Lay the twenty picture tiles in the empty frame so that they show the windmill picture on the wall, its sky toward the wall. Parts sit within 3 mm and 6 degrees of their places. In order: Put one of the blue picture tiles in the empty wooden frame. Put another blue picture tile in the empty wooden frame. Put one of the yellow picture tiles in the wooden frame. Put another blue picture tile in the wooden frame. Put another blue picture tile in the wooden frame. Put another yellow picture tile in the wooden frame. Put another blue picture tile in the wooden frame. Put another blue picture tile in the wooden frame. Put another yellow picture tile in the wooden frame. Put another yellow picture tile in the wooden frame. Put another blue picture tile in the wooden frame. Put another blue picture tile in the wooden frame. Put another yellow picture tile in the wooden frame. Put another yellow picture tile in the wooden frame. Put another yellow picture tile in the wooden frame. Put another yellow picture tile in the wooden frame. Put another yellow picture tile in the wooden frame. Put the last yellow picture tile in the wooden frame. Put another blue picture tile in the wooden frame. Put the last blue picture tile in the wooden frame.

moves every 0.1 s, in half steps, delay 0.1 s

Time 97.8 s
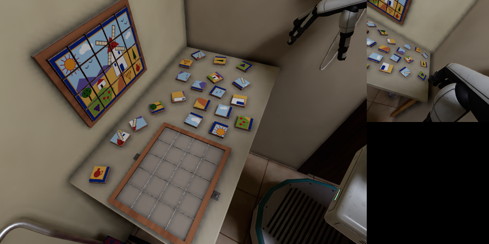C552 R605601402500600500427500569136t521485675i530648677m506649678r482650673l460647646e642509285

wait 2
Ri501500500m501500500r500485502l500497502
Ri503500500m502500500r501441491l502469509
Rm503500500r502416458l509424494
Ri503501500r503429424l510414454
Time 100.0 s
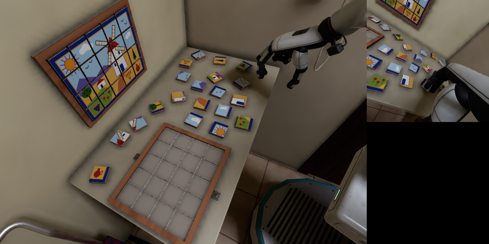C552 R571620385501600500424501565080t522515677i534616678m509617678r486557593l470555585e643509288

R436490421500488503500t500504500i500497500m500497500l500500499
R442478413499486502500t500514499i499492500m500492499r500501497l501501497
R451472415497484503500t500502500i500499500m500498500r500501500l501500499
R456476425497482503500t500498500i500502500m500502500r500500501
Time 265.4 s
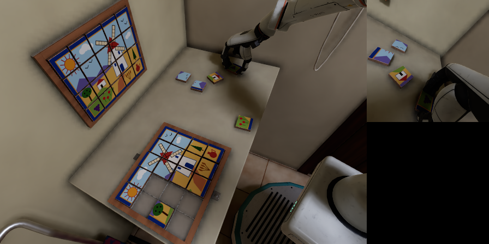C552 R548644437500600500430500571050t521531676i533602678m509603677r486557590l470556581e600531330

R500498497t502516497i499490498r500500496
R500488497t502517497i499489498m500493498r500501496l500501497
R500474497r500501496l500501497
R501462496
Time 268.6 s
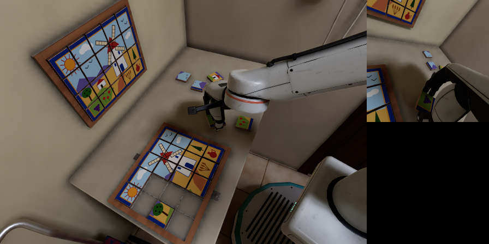C552 R516633353499600501489499599049t520531676i534601678m509603677r485561579l469560572e610519288

R463500397496522499500
R465502395496522499500
R466502397494522498500
R463502394494524498500
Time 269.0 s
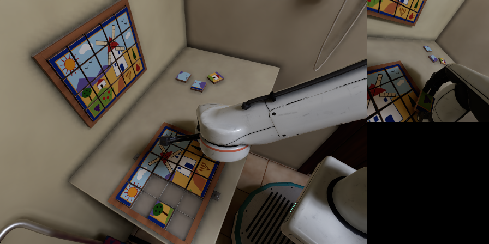C552 R507633331500600502506498600049t520531676i534601678m509603677r485561579l469560572e602520288

R463502394496524499500
R465502395496522499500
R466502397494522501500
R465502395494522501500
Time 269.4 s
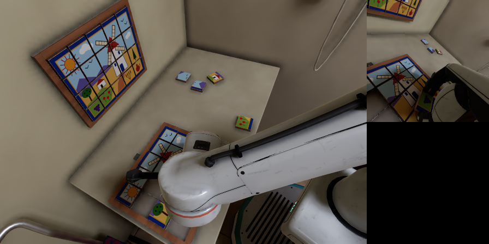C552 R498633308500600502524498597049t520531676i534601678m509603677r485561579l469560572e588522285

R465500395496522499500
R466502397494522498500
R469508409494520498500
R474512424496516499500t503517497m499494499
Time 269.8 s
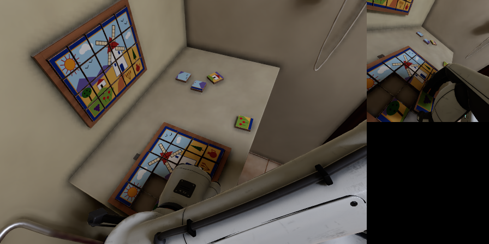C552 R491633288500600502539498592049t520531676i534601678m509603677r485561579l469560572e575528277

R482512446494512501500
R490510468494506501500
R496506486
R499502494497500500500
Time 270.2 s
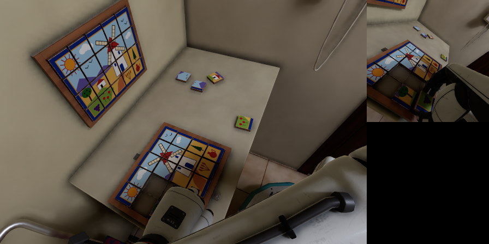C552 R486636276500600501547499588049t521531677i534601678m509603677r485561579l469560572e567533272

hold
hold
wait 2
R503498503
hold
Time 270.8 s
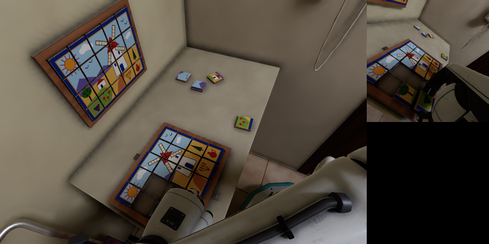C552 R486636276500600500547500588049t521531677i534601678m509603677r485561579l469560572e566534272

R503498503
Rt501517496i499490498
R502498501
R500500503
R499510507493504502500
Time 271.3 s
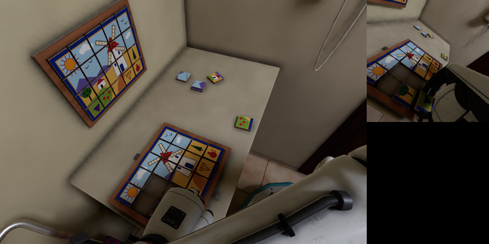C552 R486636276500600500547500588049t521531676i534601678m509603677r485561579l469560572e566533272

R498522509488508505500t501513498i499493499m500495499
R499520507488506505500t500504500i500498500m500498500
R502514504492502504500t500499500i500501500m500501500
Rt500499500i500501500m500501500
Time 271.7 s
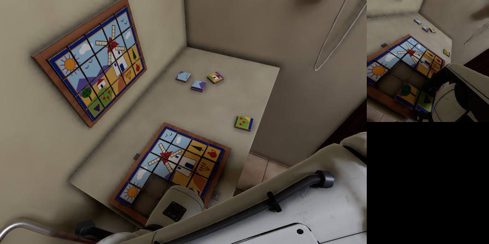C552 R485640277497600493550507586050t521531676i534602678m509603678r485561579l469560572e566533274

Rt500499500i500502500m500502500
Rt500498500i500503500m500503500
Ri500504500m500502500
hold
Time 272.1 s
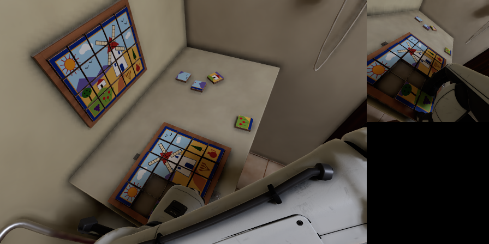C552 R485641277496600492551509586054t520529677i534603678m509605678r485561579l469560572e567533275

Ri500503500
R502498501
R502482501i500502500r501500500l499500500
R502466504501500498500
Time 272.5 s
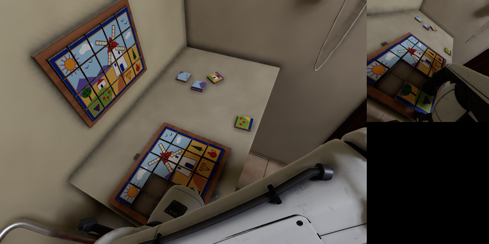C552 R485640277497600492550508586057t520527677i534606678m509606678r485561579l469560572e567533275

R492466522514500493500t501499500r501499502l499500503
R484480541529498487500r500497509l501497507
R478490549535500482500r499498506l502496509
R480492546534500484500r499499504l502498505
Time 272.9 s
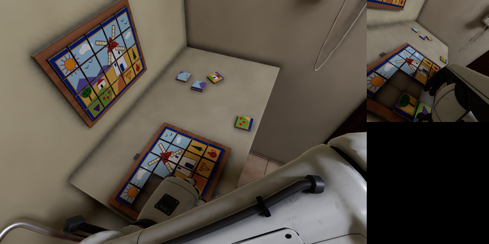C552 R484634284504600505550494586058t521527677i534607678m509606678r486559585l468558577e564535274

R489496529522500489500r500497505l501500502
R498500512l501500502
R502506504r500498504
R503512503r500500502l500500502
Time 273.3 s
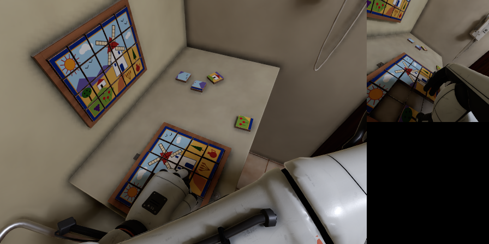C552 R482634289510598517549480585059t521527677i534607678m509606678r486556591l469556582e556541272

R502510501r500501502l500500502
R503506500r500501502
R508502496l501499501
R515500494l501499501
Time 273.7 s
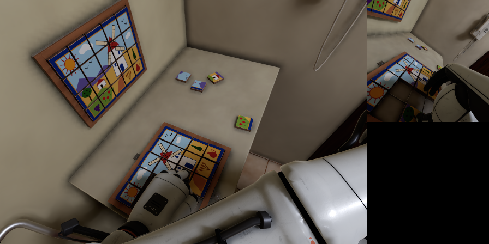C552 R482636289510598518549479584059t521527677i534607678m509606678r486556593l469556584e556541271

R518498491
R518498491
R516496493
R518496494
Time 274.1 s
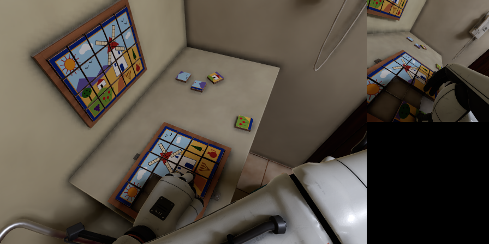C552 R485636287510598518549480585059t521527677i534607678m509606678r486557593l470555585e558540271

R513488497492500504500
R505482497482500509500
R502492466477500512500
R502510434476500514500
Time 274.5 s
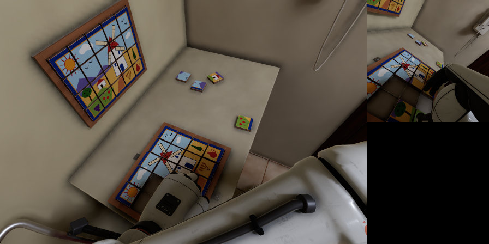C552 R486634285505599509550489586059t521527677i534607678m509606678r486557594l470555585e562536273

R502510447484500510500
R503502481
hold
hold
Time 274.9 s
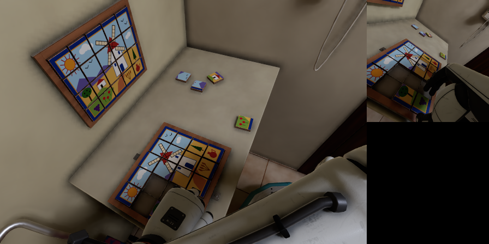C552 R486636276500600501550500586059t521527677i534607678m509606678r486557594l470555585e566534272

R510490513498506499500t500497500i500503500m500503500
R520484529500514500500t500496500m500504500
R531486547500522500500i500503500
R540492559500528500500
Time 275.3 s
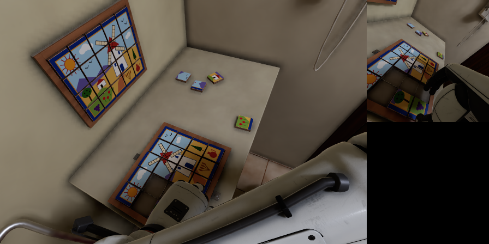C552 R489634280500600500556500583064t521524677i534609678m509609678r486557594l470555585e567533274

R548496571500532500500
R552498575500536500500
R553498577500538497500
R551498576500538497500
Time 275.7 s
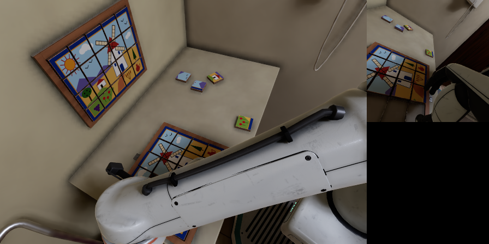C552 R499634295499600500575501566066t521523676i534610678m509610678r486557594l470555585e572529281

R553498577501538498500
R554498576501536498500
R554498579501536498500
R554498579501538498500
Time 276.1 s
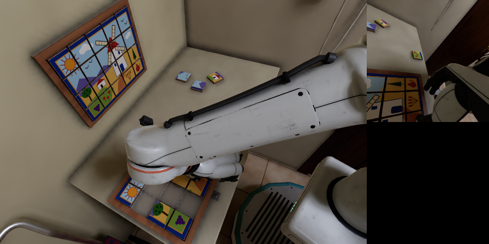C552 R511634311499600499591501542066t521523676i534610678m509610678r486557594l470555585e577527288

R554500579501538498500
R553500577501538498500
R553498577503536497500
R553498577501536498500
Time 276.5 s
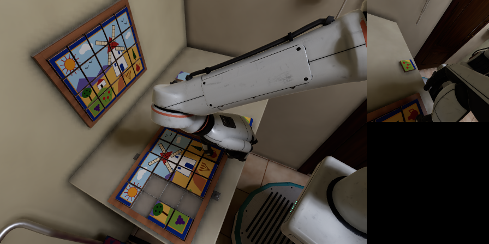C552 R521634326499600499598501518066t521523676i534610678m509610678r486557594l470555585e581525294

R554500579501538498500
R554500576501538498500
R554498576501536498500
R552500575501534498500
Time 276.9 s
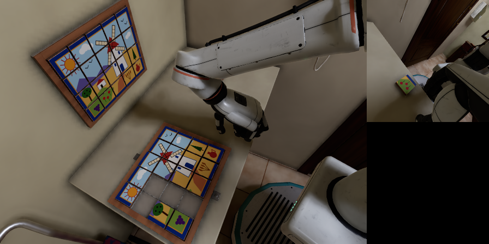C552 R535634344499600499599501485066t521523676i534610678m509610678r486557594l470555585e584525301

R546512567501532498500
R539522556501526498500
R526522537501518498500
R516516521503510500500
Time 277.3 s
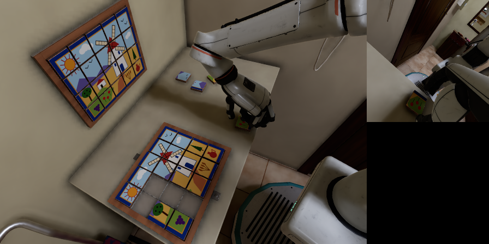C552 R544637358500600499593500464066t521523677i534610678m509610678r486557594l470555585e584526308

R508508509503504500500
hold
hold
hold
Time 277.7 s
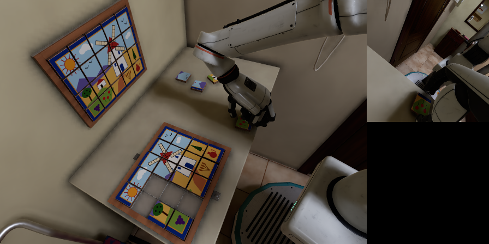C552 R546639360500600500592500461066t521523677i534610678m509610678r486557594l470555585e584527310

hold
hold
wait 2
R503516497500498500500
R504532495t500504500i500498500m500497500
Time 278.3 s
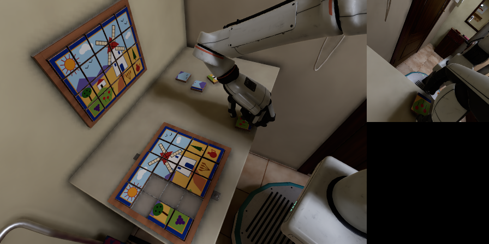C552 R545639360500600500592500461066t521523677i534610678m509610678r486557594l470555585e584527310

R503530497t500509500i500492500m500492500
R501516498t500511500i500489500m500489500
R501506498t500504500i500499500m500499500l500500499
Rt501510499i500498500m500498499r500501497l500501497
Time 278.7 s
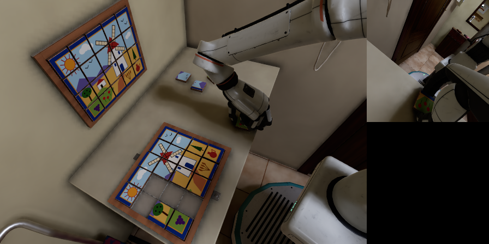C552 R546644359500600500592500462052t521529677i534602678m509602678r486557594l470555585e582528311

Rt501517497i499496499m500496498r500500496l501500496
Rt501517497i499493499m500493498r500500496l501501496
Rt501517497i499491499m500491498r500500496l501501496
Rr500500496l501501496
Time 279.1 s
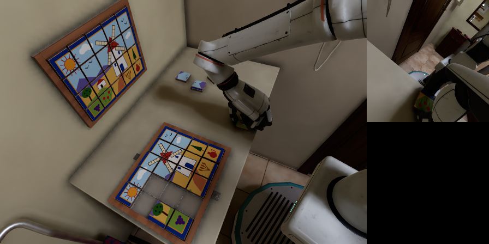C552 R546644359500600501592500462050t522532676i534604678m509603677r486557590l470556581e582528311

Rm500491498r500501496
R501496498r500501496l500501497
R501486498
R502472501r499501496l500501497
